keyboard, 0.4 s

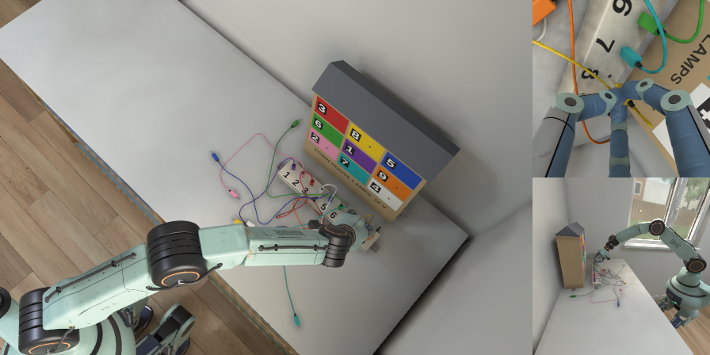R 260 1216 368, 42 79 44, 56 -61 56, 1, tips 0 -3 143, 11 3 146, -11 3 146. Base. Camera 1284, 1 92 38, 100 -1 0

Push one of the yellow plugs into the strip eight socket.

> d1 f11 z6
